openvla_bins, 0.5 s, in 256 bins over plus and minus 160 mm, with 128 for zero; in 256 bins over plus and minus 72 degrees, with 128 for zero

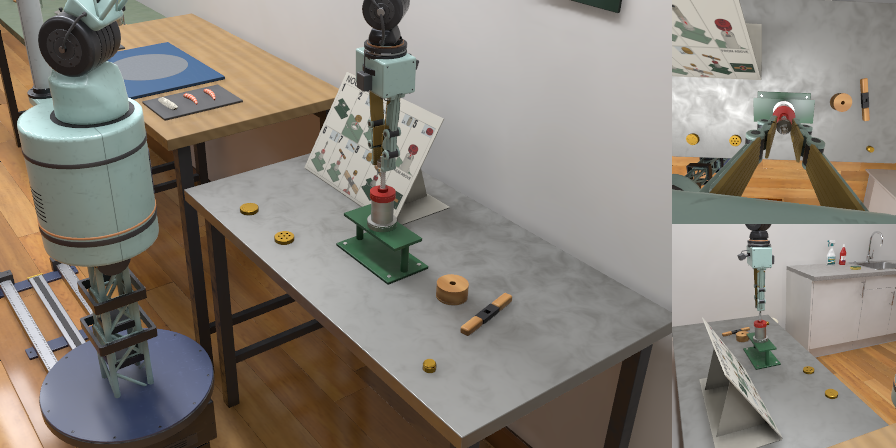R 106 -149 1791, 1 87 50, 47 43 -77, 29. Camera 1030, -1 -87 -50

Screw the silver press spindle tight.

128 128 128 129 172 153 57
